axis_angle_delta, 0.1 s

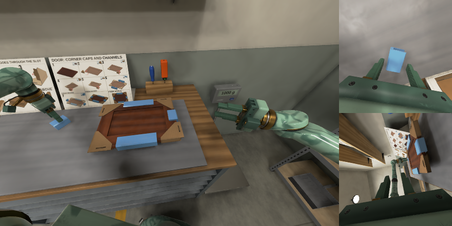R 479 -97 217, 9 100 0, -1 0 -100, 30. L 420 665 72, 0 1 -100, 27 96 1, 61. Base. Head 12 45. Camera 159 17 493, 69 15 -71, 21 -98 0

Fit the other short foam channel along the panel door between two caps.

right position: 0.0 0.0 0.0
left position: 0.0 0.0 -1.7; rotation: -0.20 -0.75 -0.63 0.6; gripper: 6.2
head: -0.1 0.0
